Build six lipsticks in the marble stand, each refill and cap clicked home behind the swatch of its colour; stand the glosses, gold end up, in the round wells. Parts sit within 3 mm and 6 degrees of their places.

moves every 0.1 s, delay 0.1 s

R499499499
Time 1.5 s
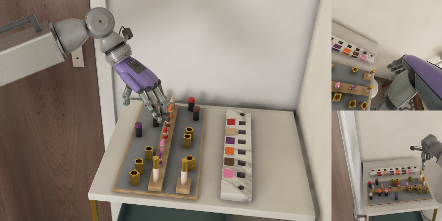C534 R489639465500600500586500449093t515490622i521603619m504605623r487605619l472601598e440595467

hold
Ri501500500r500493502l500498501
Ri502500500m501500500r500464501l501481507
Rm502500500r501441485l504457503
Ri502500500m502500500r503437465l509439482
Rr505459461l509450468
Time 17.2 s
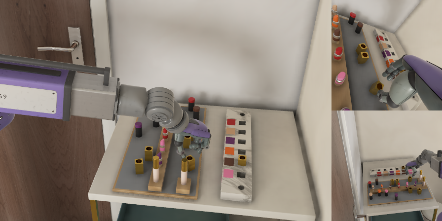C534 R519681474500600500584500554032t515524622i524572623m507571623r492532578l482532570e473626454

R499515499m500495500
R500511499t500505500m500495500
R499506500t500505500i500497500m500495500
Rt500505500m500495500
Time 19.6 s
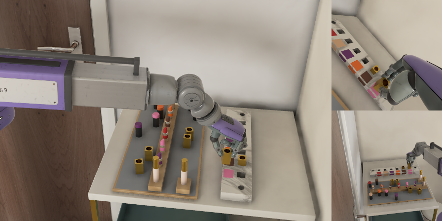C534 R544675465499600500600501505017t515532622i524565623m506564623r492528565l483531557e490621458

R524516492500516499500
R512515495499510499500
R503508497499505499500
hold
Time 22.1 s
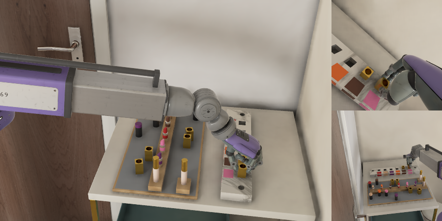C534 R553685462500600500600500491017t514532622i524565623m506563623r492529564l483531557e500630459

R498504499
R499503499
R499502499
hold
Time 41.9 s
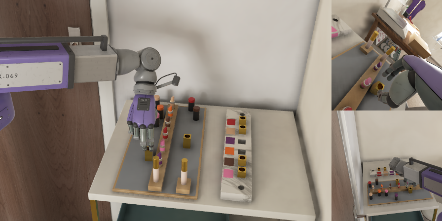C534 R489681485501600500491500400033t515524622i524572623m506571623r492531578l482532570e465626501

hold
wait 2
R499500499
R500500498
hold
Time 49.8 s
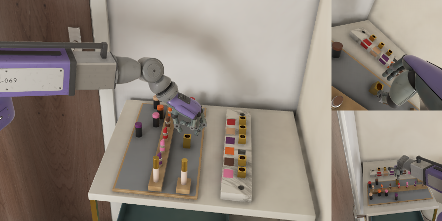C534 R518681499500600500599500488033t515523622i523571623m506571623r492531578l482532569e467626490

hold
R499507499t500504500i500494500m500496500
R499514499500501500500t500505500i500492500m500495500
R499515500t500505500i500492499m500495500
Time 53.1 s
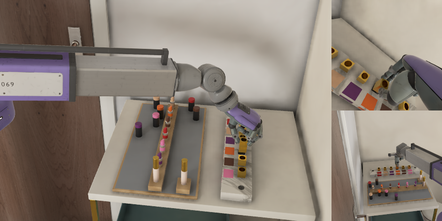C534 R558681487499600500599501484017t515530622i524561623m506562623r492529564l483531557e505627482

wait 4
R499498500
hold
hold
hold
R499499499500501500500
R499500499500503500500
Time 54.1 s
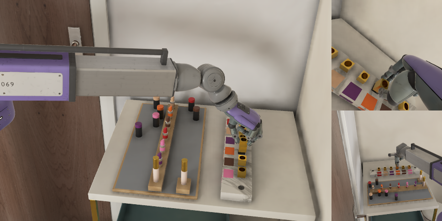C534 R558681487500600500599500484017t515530622i524561623m506562623r492529564l483531557e505627482

R499501500500503500500
R499502500
R499503499
R499504499
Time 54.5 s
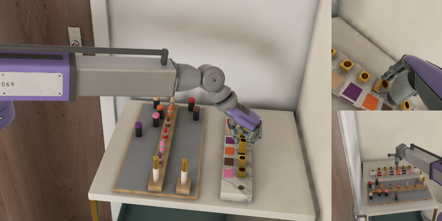C534 R558682487500600500598500481017t515530622i524561623m506562623r492529564l483531557e505628483

R499504499
R499503500
R499503500
R499504499
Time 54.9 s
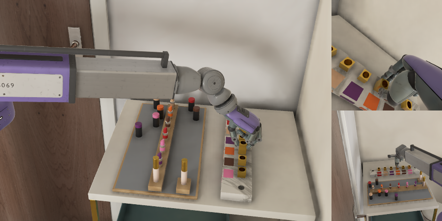C534 R558684487500600500598500481017t515530622i524561623m506562623r492529564l483531557e505629483

R499504499
R498504499
R498504500
R499503500
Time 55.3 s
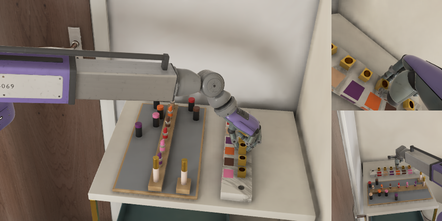C534 R558686487500600500598500481017t515530622i524561623m506562623r492529564l483531557e505631483

R499502500
R499500499
hold
hold
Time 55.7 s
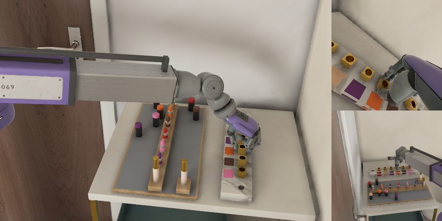C534 R557687487500600500598500481017t515530622i524561623m506562623r492529564l483531557e505632483

Rt501512496i499494498m500495498
R499498500t500504499i500498500m500498500r500500499
Rt500499500i500501500m500501500r500500501l499500500
Rr499500500l500500499
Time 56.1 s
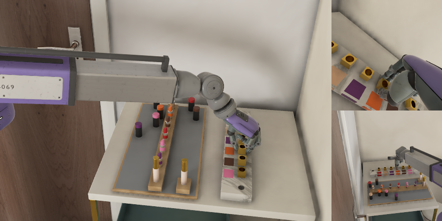C534 R558687487500600500598500481018t515529622i524562623m506563623r492529564l483531557e505632483

R499498499t500499500r500500499l501500500
R499496499t500499500i500501500m500501500r500500499l501500500
R498488500t500497500i500503500m500503500
R495479501t500496500i500506500m500505500r500500503l500500502
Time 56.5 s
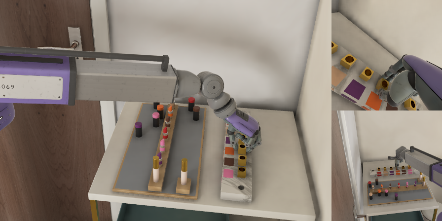C534 R558687487500600500598500481021t514527622i524563623m506564623r492529564l483531556e505632483

R482474504t500498500l500500508
R468473507t501500500r499501509l500499509
R456477510l500501509
R449484513l500501504
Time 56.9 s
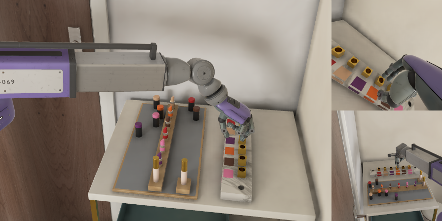C534 R549676489500600500598500481029t515525622i524569623m506569623r492529571l483530563e498624484

R447490513t500501500r500501503l500501502
R445495514r500501503l500501502
R445498513
R446500514r500501503l500501505
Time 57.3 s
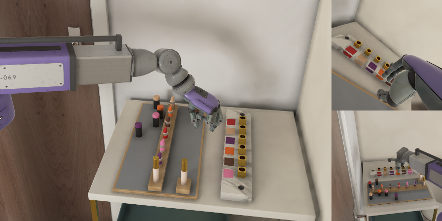C534 R527673495501600500598499481028t515526622i524569623m506569623r492531576l482532567e477620488

R447502513
R451504512l500501502
R460506510l500500501
R471507507501499501500
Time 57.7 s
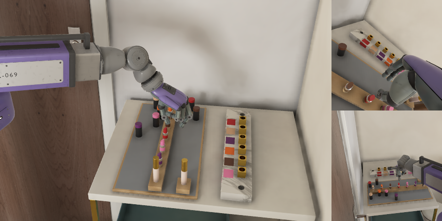C534 R508674500501600500598499481028t515526622i524569623m506569623r492531578l482532570e457620492

R484504503l500500501
R495501501
hold
hold
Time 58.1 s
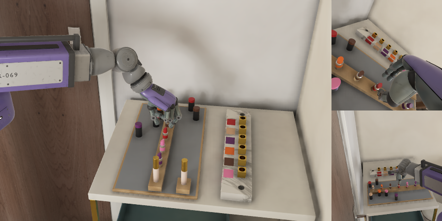C534 R500676502500600500598500481028t515526622i524569623m506569623r492531578l482532571e450622493

hold
R499499499
hold
R499500498
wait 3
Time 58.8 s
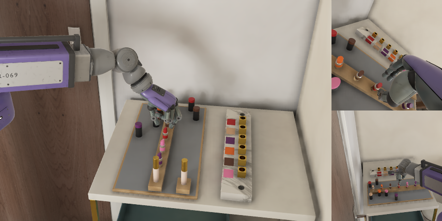C534 R500676502500600500598500481028t515526622i524569623m506569623r492531578l482532571e450622492

R500510500t500505500i500497500m500496500
R500521500t500506500i500495500m500495500
R500523500t500506500i500495500m500495500
R499518499t500506500i500495500m500495500
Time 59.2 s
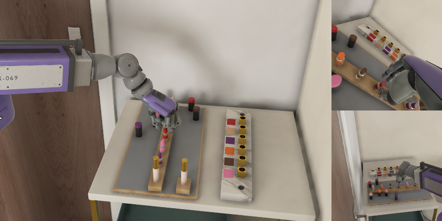C534 R501681502500600500598500482020t515530622i524566623m506565623r492531578l482532571e450625493

R499509499t500505500i500495500m500495500
Rt500505500i500495499m500495500
Rt500504500i500495499m500495500
Rt500500499i500499500m500499500
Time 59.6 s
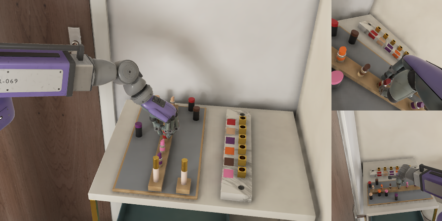C534 R500685502500600500598500481011t515535623i524561622m506560623r492531578l482532571e450629493

Rt500507497i499499500m500497499r500500499l500500499
Rt501513494i499496499m500495497r500499496l501499497
Rt502517493i499493498m499492496l502499496
R499493499t501510496i499495499m500495497r500499496
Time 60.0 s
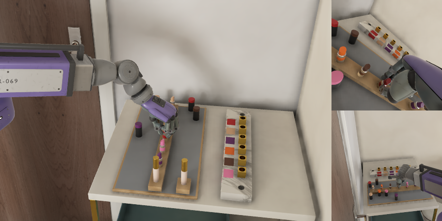C534 R500685502500600500598500481009t515536622i524561622m506559623r492531577l482532569e450629493

R499482499t501509497r500499496l502500496
R507472502500499500500r500499496l501499496
R521466507500497500500r500499496l501499496
R537471512500495500500r500499496l501499496
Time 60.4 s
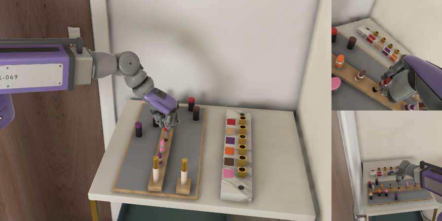C534 R501679502500600500598500482008t515537621i524560622m507559622r492530573l483531564e451624493

R550482517500494500500r500499496l501500496
R557492520500493500500t501510496r500499496
R560497521500492499500t501512496i499494499m499494498r500499496
R560499520500492499500t501513495i499493498r500499496l500500498
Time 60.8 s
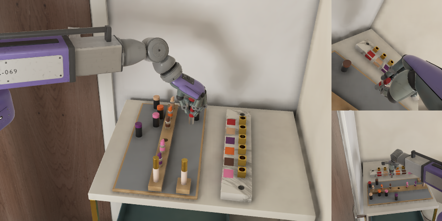C534 R524670510499600500600501492008t515536622i524560622m507559622r492529568l484530559e470618498

R560500521501492499500t501514495m499493497r500500496
R559501521501493499500l500501499
R556502519501493499500
R549504516500494499500r499500497
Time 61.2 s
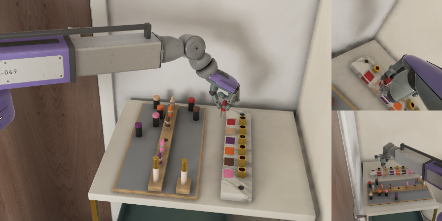C534 R546671518499600500600501501007t515537621i524560622m506559622r492528565l483530557e495618504

R537506512500495499500
R523505508501497499500
R510502504
hold
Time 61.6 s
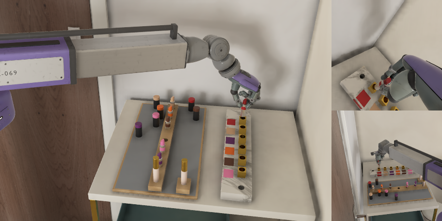C534 R563673524499600500600501509007t515537621i524560622m506558622r492528564l483531556e512620508

R498499499500500499500
hold
hold
R499501500
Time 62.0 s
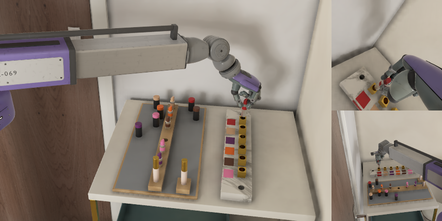C534 R563674523500600500600500509007t515537621i524560622m506558622r492528564l483531556e512621508

R499504500
R499505500
R499505500
R499504500
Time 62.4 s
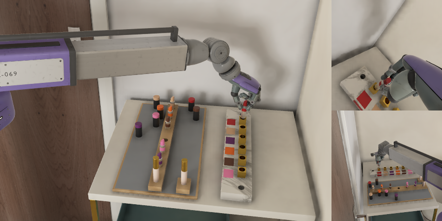C534 R563675524500600500600500509007t515537621i524560622m506558622r492528564l483531556e512622508

R499504499t501512495i498492498r500501498
R499504499
R499504499
hold
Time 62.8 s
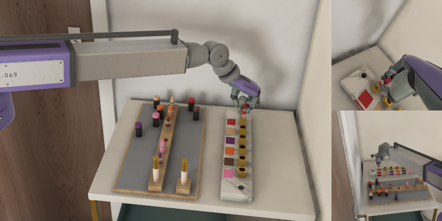C534 R563678524500600500600500509007t515537621i523560622m506558622r492529564l483531556e512624508

hold
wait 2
R499502500t501516494i499490497m500493497r500500499
R498505499t503524488i498485495m500488494
R498507499t503525488
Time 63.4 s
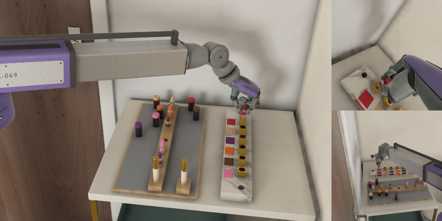C534 R563679524500600500600500509007t515537621i523560622m506558622r492529564l483531556e512625508

R499506499m500487494
R499506500
R499505500
R499506499
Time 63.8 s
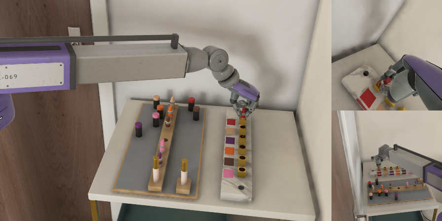C534 R563682524500600500600500509006t515537621i524559622m507558622r492529564l483531556e512628508

R499508499
R499510499
R499511500
Rt504527487i497488496
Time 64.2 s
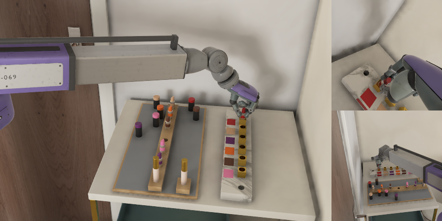C534 R563682524500600500600500509006t515537621i525559622m508558622r492529564l483531556e512629508

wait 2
R499508499t502514494i498494498m499494497r500500499
R499505499t500499500i500499500m500499500r500500499l500500499
R500503499i500501500m500501500r499500500l499500500
R500501500t500499500r499500500l500500501
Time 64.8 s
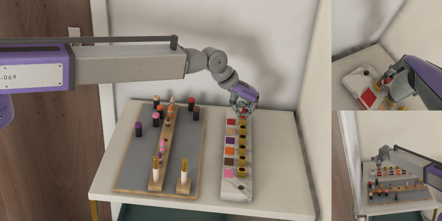C534 R563682524500600500600500509007t515537621i524560622m507558622r492529564l483531556e512629508

R499497500m500501500r500500501l500500501
R498493499t500500499i500501500m500502500r501500500
R499485499t500496500i500505500m501506500
R499476499t501492500i500509500m500509500r500500503l500500506
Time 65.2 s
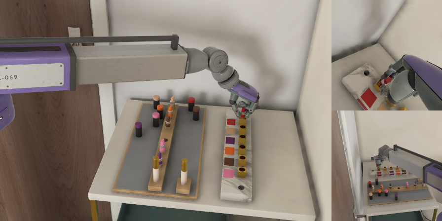C534 R563682524500600500600500509011t514535621i525562622m507560622r492529565l482531557e512628508

R495466501500499500500i499509500r499501509l500500509
R489459503i499504501m499504501l500501510
R473465510500498500500r499501506l500501505
R458476516500497500500i500498500r500501503l500502504
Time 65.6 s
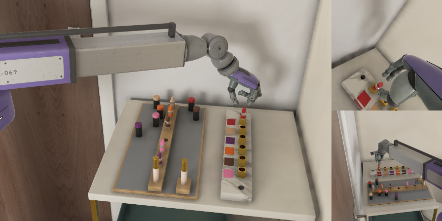C534 R562672524500600500600500509026t515528621i524570623m508568622r492529570l482531563e510617509

R449486519500497500500t500500501i500497500m499499500r500501503l500501502
R447491520500496500500r500501503l500501502
R446496520500496500500i500499500l500500502
R445500521500496500500l500500503
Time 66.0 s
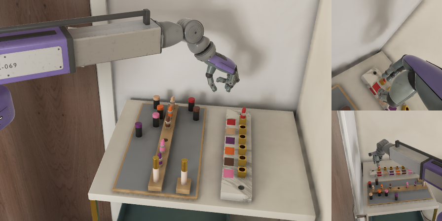C534 R542662532500600500599500514026t515527622i524568623m506568623r492531576l482532568e492611513

R446505521500497501500
R447510520500496501500
R452517518500496501500
R458523516
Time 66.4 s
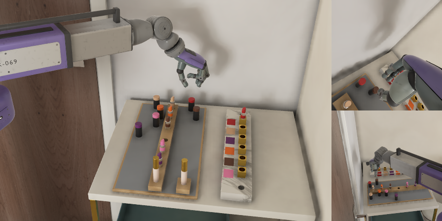C534 R520664541501600500598499519025t515527622i524568623m506568623r492531578l482532570e471613519

R471525511501498501500
R483523506
R493515502500499500500
R497505500
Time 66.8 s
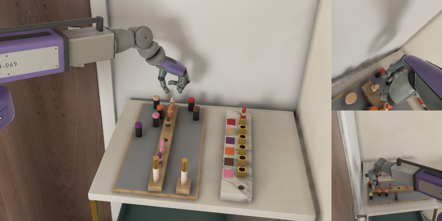C534 R507674546500600500597500522025t515527622i524568623m506568623r492531578l482532570e460621521

hold
hold
hold
R500510499t500504500i500496500m500496500
